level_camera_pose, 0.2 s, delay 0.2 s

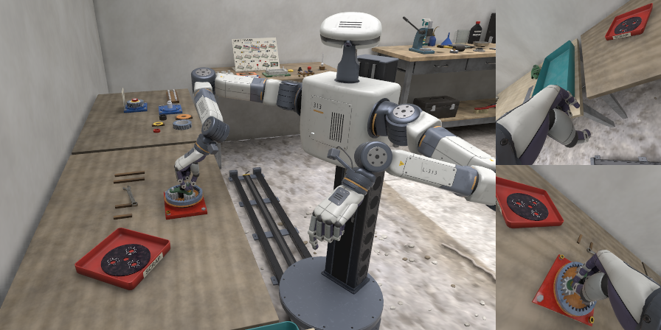R -208 620 1112, 0 100 0, -98 0 -18, 0, tips 14 41 123, 17 52 124, 6 44 69, -10 40 61, -21 40 55. L 180 542 715, 0 100 0, 84 0 54, 32, tips 15 -14 124, 15 -79 126, 6 -43 74, -9 -40 66, -21 -39 60. Base. Camera 705, 0 44 90, 100 1 0
R448655528500600500402500482000t500500500i500500500m500500500r500500500l500500500 L545636429500600500584500554032t500500500i500500500m500500500r500500500l500500500 B500500500

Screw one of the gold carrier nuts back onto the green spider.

R448657528500600500429500570000t502507498i501495498m500500495r500501496l500501497 Lt500501500
